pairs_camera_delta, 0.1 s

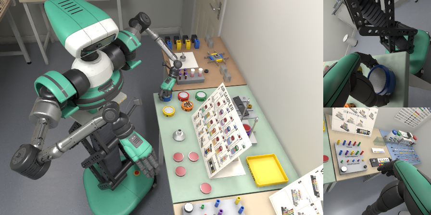R -64 184 902, -2 69 72, 80 44 -40, 96, tips 15 -12 123, 21 106 124, 4 106 125, -13 107 122, -28 104 102. L 30 -75 1691, 8 76 65, 71 -50 50, 68, tips 15 -5 124, 24 -88 125, 6 -88 125, -10 -40 64, -21 -39 58. Base. Camera 1188, 2 -69 -72

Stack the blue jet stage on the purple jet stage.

R: position x=+0 y=+0 z=+0 | L: position x=+1 y=-16 z=-16 grip=-15 thumb thumb_x=+1 thumb_y=-14 thumb_z=+0 index index_x=+0 index_y=+7 index_z=+0 middle middle_x=+0 middle_y=+7 middle_z=-1 ring ring_x=+0 ring_y=+0 ring_z=-3 little little_x=+1 little_y=+0 little_z=-2 | base forward=+0 left=+0 turn_left=+0.0
